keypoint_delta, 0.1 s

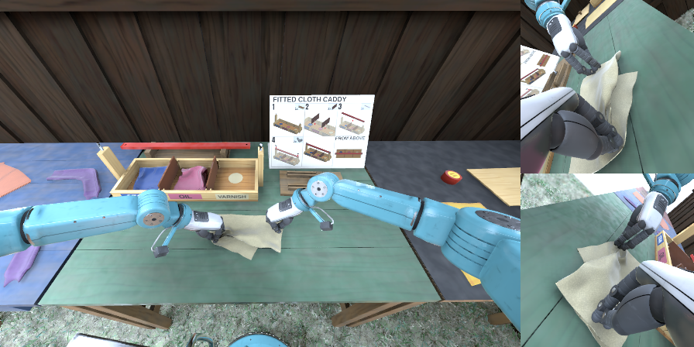R 58 555 299, 0 100 0, -100 0 3, 0, tips 12 50 122, 22 44 123, 2 49 126. L -145 557 268, 0 100 0, -94 0 -35, 0, tips 14 -48 123, 22 -48 125, 7 -49 126. Base. Head 8 45. Camera 1374, 0 71 70, 100 0 0

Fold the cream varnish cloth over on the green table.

R500477499500500499500500501t504507496i499498498m502496497 L499477500503500499502500501t503489495i498508496m498503497 B500500500 E499500
